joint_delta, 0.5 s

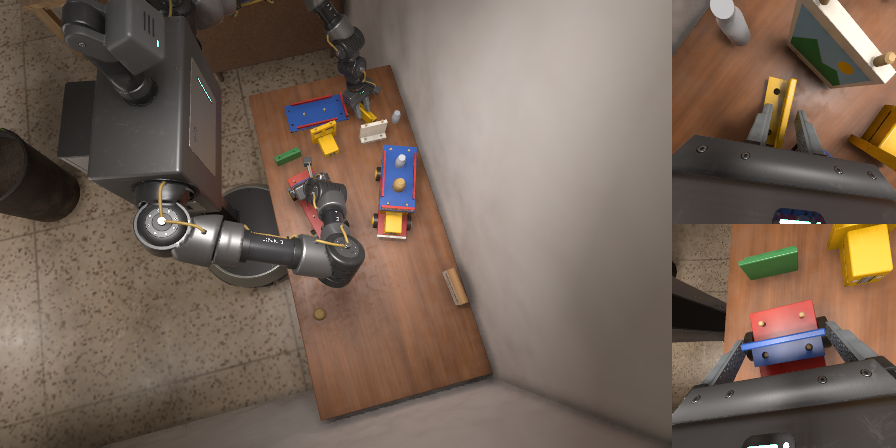R joints 72 15 -120 104 -33 -9 -125, 332 2 73, -22 45 -86, 91 42 -1, 110. L joints 74 38 -121 81 -28 -4 -99, 559 284 39, 21 -26 -94, -78 -63 0, 32. Torso joints 882. Camera 402 -460 1310, 2 24 -97, 100 -7 0

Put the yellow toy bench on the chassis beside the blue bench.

R500500500499500500500500 L500500500500500500500468
